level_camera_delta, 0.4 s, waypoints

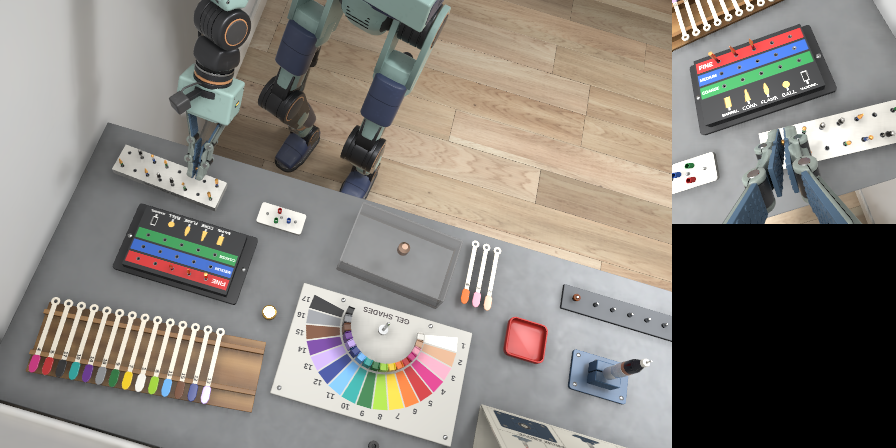R -130 1062 523, -17 87 -46, -94 -1 33, 4. Base. Camera 1161, 11 92 37, 99 -11 0

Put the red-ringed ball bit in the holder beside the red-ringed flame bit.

R441496360500492500496 B500500500
